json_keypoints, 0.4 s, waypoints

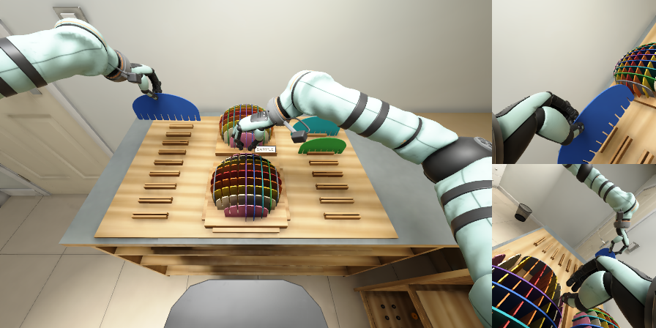R 472 1 1023, 0 17 -99, 16 97 17, 11, tips 12 28 104, 17 51 105, 3 52 105. L 622 268 1081, 12 -3 -99, -97 19 -12, 0, tips 15 -37 101, 19 -47 103, 5 -45 101. Base. Head 0 45. Camera 136 0 1370, 62 0 -78, 0 -100 0
{"right": {"points": [471.6, -19.4, 1141.2, 469.1, -14.1, 1020.4, 474.2, 15.9, 1025.5], "thumb": [11.9, 27.8, 104.2], "index": [17.5, 51.1, 105.0], "middle": [3.5, 51.5, 104.9]}, "left": {"points": [607.7, 271.0, 1200.0, 612.1, 269.6, 1079.6, 631.6, 265.7, 1082.1], "thumb": [15.4, -36.6, 101.3], "index": [18.5, -46.6, 102.8], "middle": [4.8, -44.6, 101.1]}, "base": [0.0, 0.0, 0.000], "head": [0.001, 0.777]}

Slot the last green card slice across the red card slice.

{"right": {"points": [499.3, -102.6, 1138.7, 498.6, -99.4, 1017.7, 516.6, -74.6, 1022.2], "thumb": [11.9, 28.3, 103.7], "index": [17.7, 50.3, 104.9], "middle": [3.9, 51.1, 104.1]}, "left": {"points": [560.3, 208.8, 1214.0, 561.6, 204.6, 1093.7, 577.1, 192.2, 1095.9], "thumb": [16.2, -49.7, 94.8], "index": [17.6, -38.6, 99.2], "middle": [3.7, -39.3, 97.0]}, "base": [0.3, -0.1, 0.000], "head": [-0.001, 0.776]}
